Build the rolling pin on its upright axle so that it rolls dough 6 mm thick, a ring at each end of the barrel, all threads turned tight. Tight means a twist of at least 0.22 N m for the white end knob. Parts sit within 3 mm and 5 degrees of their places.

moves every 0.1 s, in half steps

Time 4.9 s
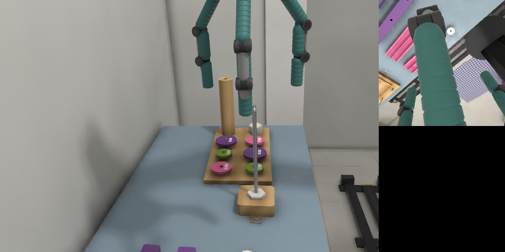C524 R520543365501600500522500598128e575451371

hold
B500495500
B500482500
B501466500
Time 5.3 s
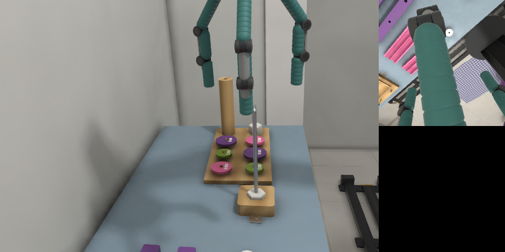C524 R521543368501600501522499598128e576451373

B501454500
B500451500
B500457500
B501471500
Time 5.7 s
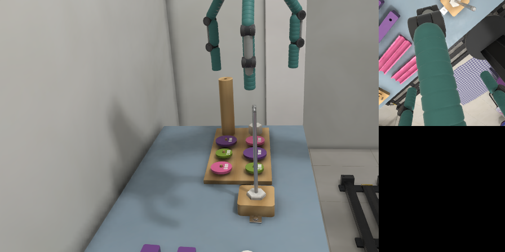C524 R525543390500600500522500598128e580451392

hold
hold
hold
hold
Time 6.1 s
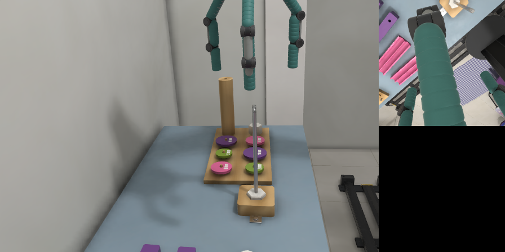C524 R525543389501600500522500598128e580451395

hold
hold
hold
hold
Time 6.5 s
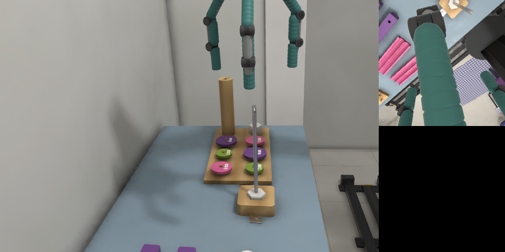C524 R525543389501600500522500598128e580451395

hold
hold
R494504509500500500460
R490510520502502499460
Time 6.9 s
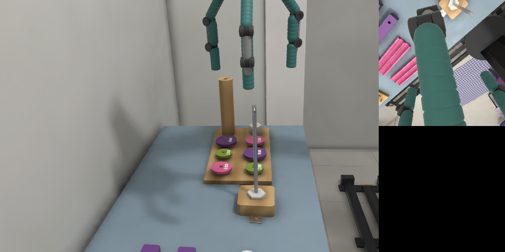C524 R524543391501600500522500598127e580451395

R481518542504504499460
R471526562504506499460
R462530576504508499460
R457536587506508498460
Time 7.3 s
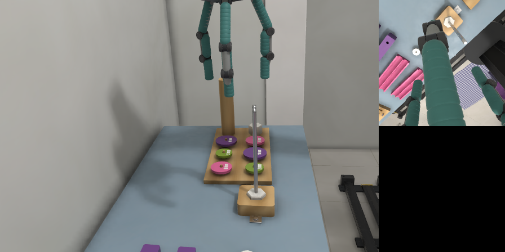C524 R518549404502600504527496596096e573455400

R457538590507508500500
R455540591507508500500
R459542588506508501500
R462550586507508500500
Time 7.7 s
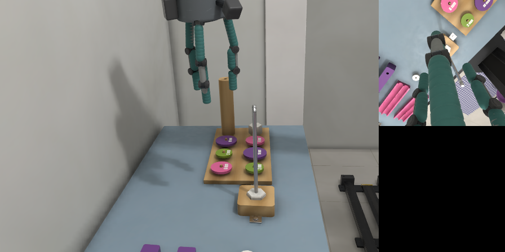C524 R509558423504600508533491594070e563466410

R470564577507508500500
R481578564508510501500
R493588548508510501500
R504596532509508498500
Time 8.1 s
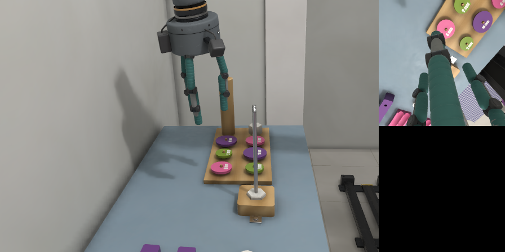C524 R506575436507599513539485591070e555478417

R514602519509508498500
R517600510507508500500
R519590506506508501500
R516578505506506501500
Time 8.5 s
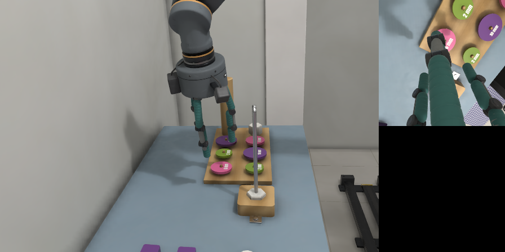C524 R510596439509598517544480588070e551488417

R512554503
R506532501503502500500
R503514500
R502504499500500500500
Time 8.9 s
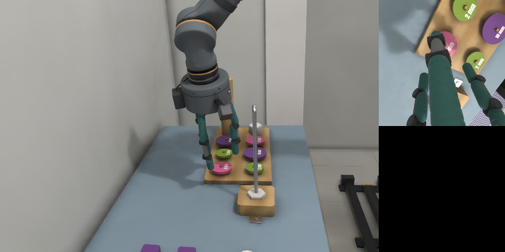C524 R511602439510598519545479587070e549493417

hold
hold
R498508501
R498520501
R498534501
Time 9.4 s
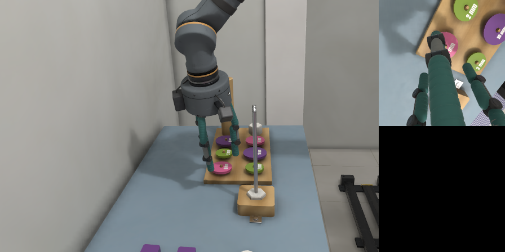C524 R511604439510598519545479587070e549494417

R497544502
R497544502
R500534500
R500524500
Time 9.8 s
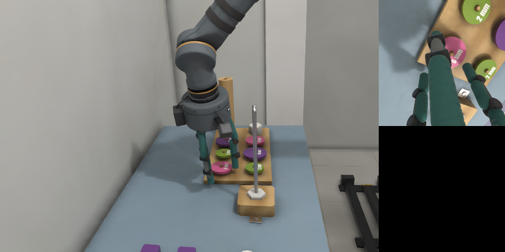C524 R511613440510598519545479587070e547502418

R500518500
hold
hold
R500500500
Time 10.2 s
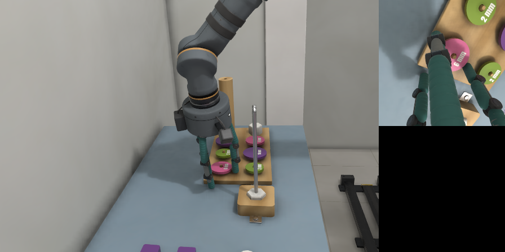C524 R511615440510598519545479587070e547504418

hold
R500500500500500500487
hold
hold
hold
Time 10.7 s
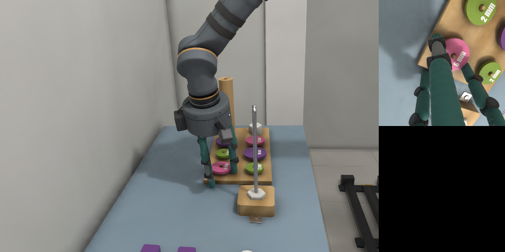C524 R511615440510598519545479587060e547504418

hold
hold
R500498500
R500490500
R500478500
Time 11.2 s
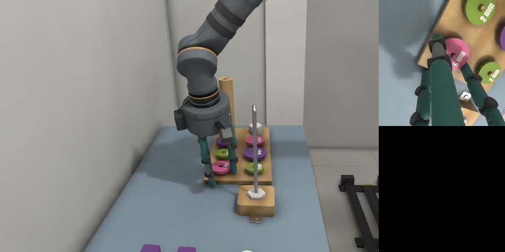C524 R511614440510598519545479587059e547503418

R500454497
R504434495
R508416484502498499500
R514408475503496498491
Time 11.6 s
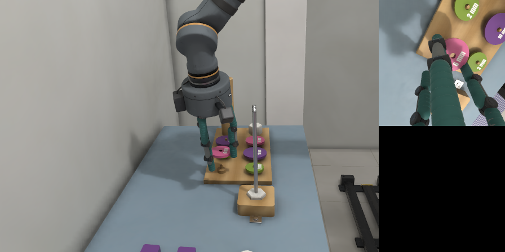C524 R511601438509598519545479587059e550491416

R518404467505496496500
R521404464505496496500
R521404462
R521404462502496496500
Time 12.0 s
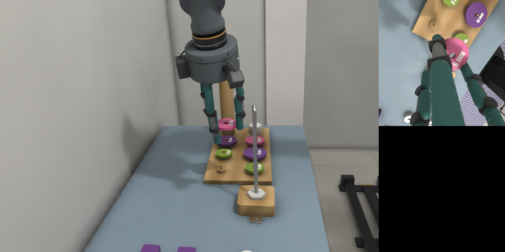C524 R515581431509597522542476588058e557474409

R521406462504496495500
R521408462
R522420459502498496500
R523436458502496496500
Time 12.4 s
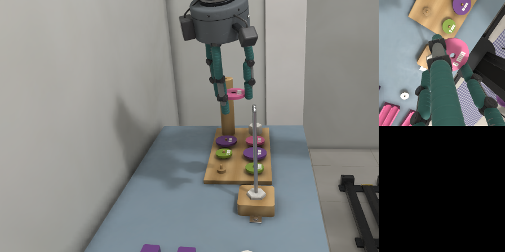C524 R520561423510597524539474588058e565463403

R525464454505496496500
R526488451
R520504460
R512508473
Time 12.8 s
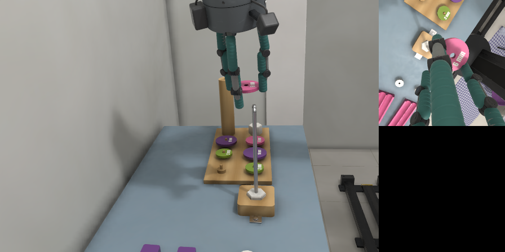C524 R525557413510596526537472588058e569459396

R506506488499498498500
hold
R500500500500500500500
hold
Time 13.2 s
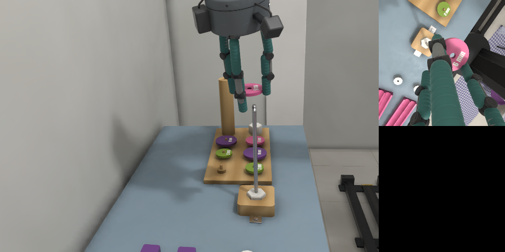C524 R526558412511596526537472589058e570459396

hold
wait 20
R502502493
R504504485
R504508475
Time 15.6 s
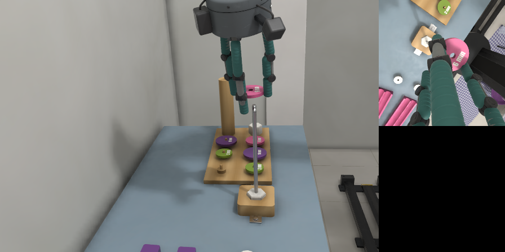C524 R526558410511596526537472589058e570459395

R504512472
R503514480
R503516490
R500516497
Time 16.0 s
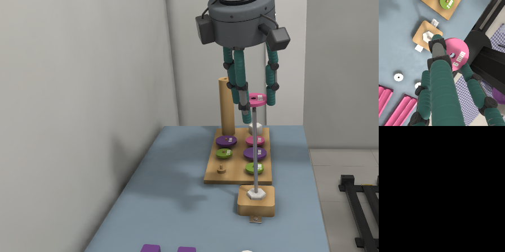C524 R527562406511596526537471589058e569460392

R500516500
R499516498
R498514497
hold
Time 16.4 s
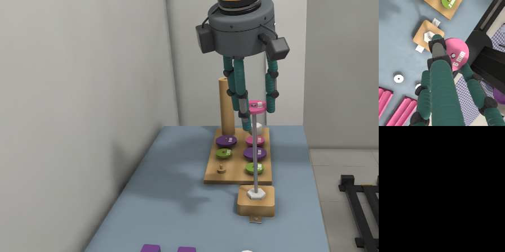C524 R526565406511596526537472589058e568461392

hold
hold
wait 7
R500508500
R502516499
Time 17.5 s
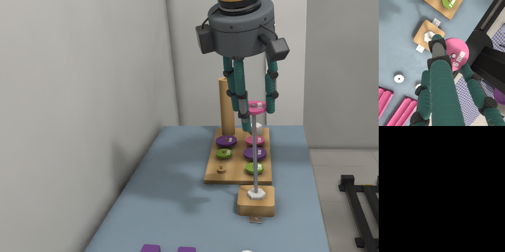C524 R526565406511596526537472589058e567462391

R500526500
R501534502
R501542502
R501550502
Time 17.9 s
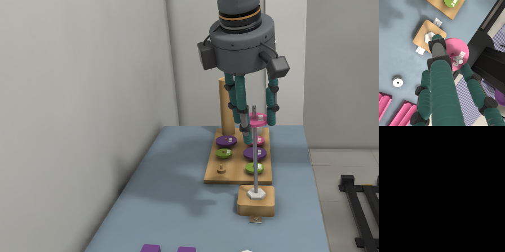C524 R527572406511596526537471588058e564465391

R498564501
R498580501
R500592500
R499598498
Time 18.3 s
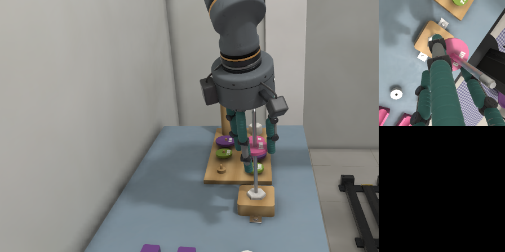C524 R527589406512596526537471588058e558474390

R499598498
R499586498
R500564500
R500542500
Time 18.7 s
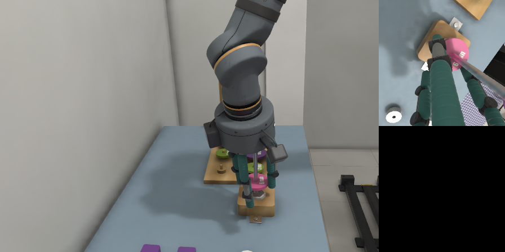C524 R527607406511596527537471588058e551487390

R500526500
R500516500
R500508500
hold
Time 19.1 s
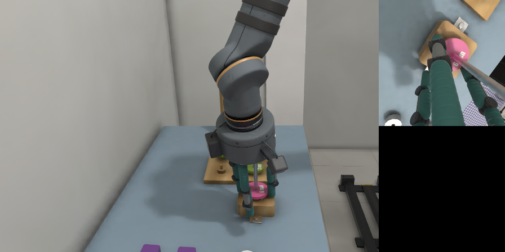C524 R527611406511596526537472589058e550490390

R500500500
hold
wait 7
R500500500500500500511
hold
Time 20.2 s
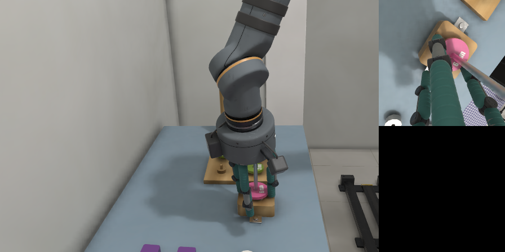C524 R527611406511596526537472589059e550490390

hold
hold
R500498500
R498488497
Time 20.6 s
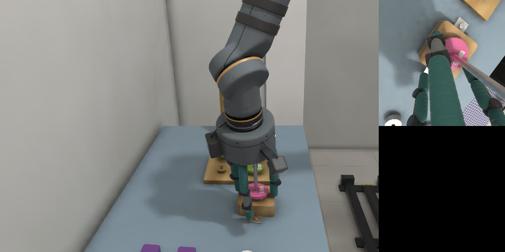C524 R527611406511596526537472589069e550490390

R497474492500500500487
R496450485500498500500
R493428480500496500500
R488410474497490500500
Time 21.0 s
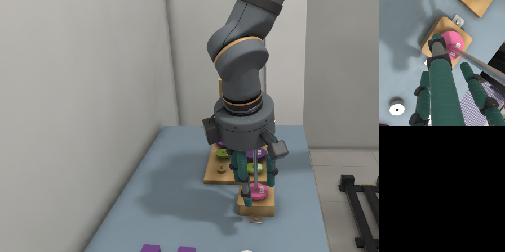C524 R525601403510596526536472589057e553483388

R488400471496484501500
R488394471496482501500
R490396473494482499500
R487396472494482499500
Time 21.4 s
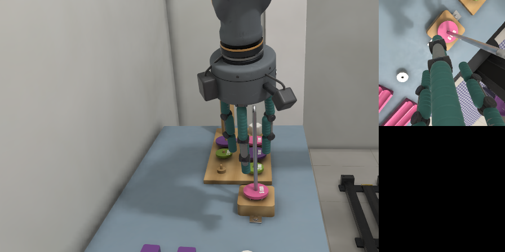C524 R523579397505597524524476594056e562468387

R488396477494480499500
R491408494494480499500
R492422519494478499500
R493450555493478498500
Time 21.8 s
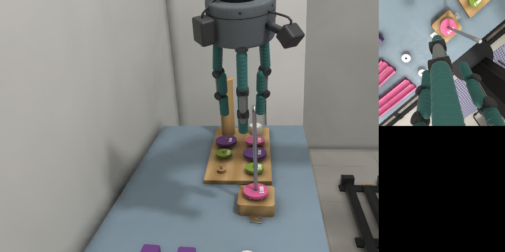C524 R521559396502598520509480598056e571459390

R495472581493478498500
R500492600493480498500
R502506606496482498500
R503510610496482498500e501500564
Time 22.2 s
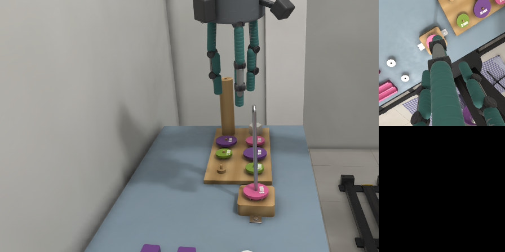C524 R520556415500599515494485599056e573456404

R503512610494482499500
R503510608494482499500
R503510610496482498500
R503510610496482498500
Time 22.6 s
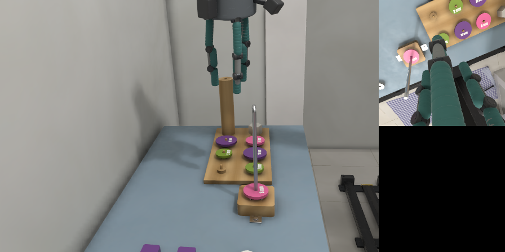C524 R521558439500599511480489597056e572457419

R504512609494482499500
R504510609494480499500
R504510612494480499500
R503512610496482501500
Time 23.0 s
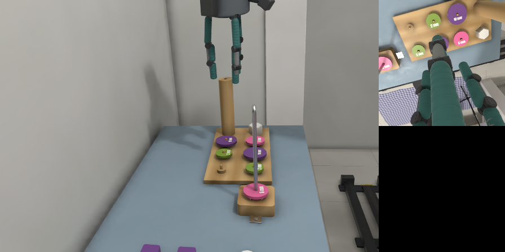C524 R522561462500600506466494594056e572462436

R503512610496482501500
R503510608496480498500
R503510608496482498500
R503510598496484501500
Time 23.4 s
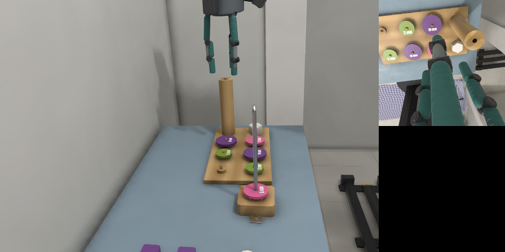C524 R523563485500600502454498589056e571472454

R503510588496486501500
R501506562498488501500
R498504537
R496500515501496502500
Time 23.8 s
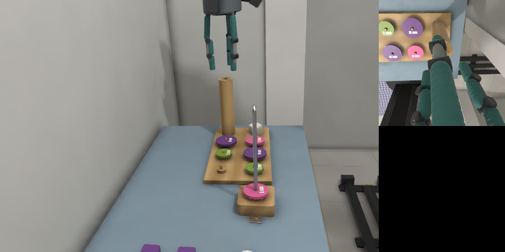C524 R523565499500600500447500585056e571483465

hold
hold
hold
R500510500
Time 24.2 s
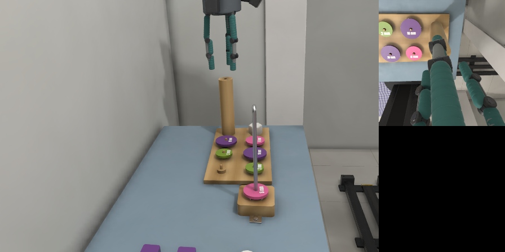C524 R523565500500600500446500584056e571483465

R500524500
R500548500
R500566500
R500574500
